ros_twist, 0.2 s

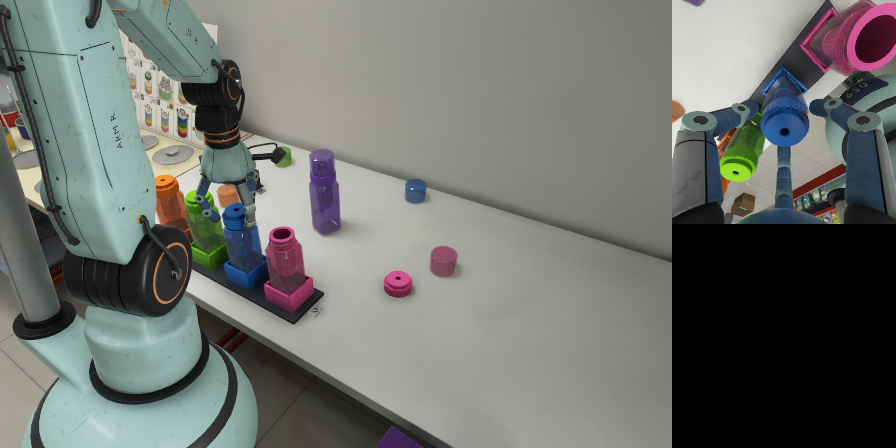R 236 93 163, 0 0 -100, -98 -20 0, 66, tips 0 -41 146, 36 20 146, -35 20 146. Base. Camera -244 -508 671, 64 49 -59, 58 -81 -5

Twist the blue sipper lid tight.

twist: {linear: {x: 0.000, y: 0.003, z: -0.001}, angular: {x: 0.00, y: 0.00, z: 0.03}}
gripper: {position: 0.066}
thumb: {thumb_x: 0.000, thumb_y: 0.000, thumb_z: 0.000}
index: {index_x: 0.000, index_y: 0.000, index_z: 0.000}
middle: {middle_x: 0.000, middle_y: 0.000, middle_z: 0.000}
cmd_vel: {linear: {x: 0.000, y: 0.000}, angular: {z: 0.00}}
